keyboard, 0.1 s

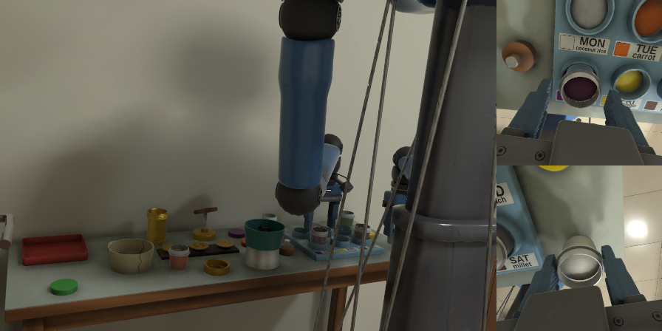R 485 429 1349, 0 100 0, 90 0 43, 53. L 238 402 1274, 0 100 1, 93 0 37, 66. Base. Camera 488, 2 19 98, 100 -8 0

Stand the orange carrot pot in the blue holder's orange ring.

R> a7 r14 x6 L> a13 r13 s6 i1
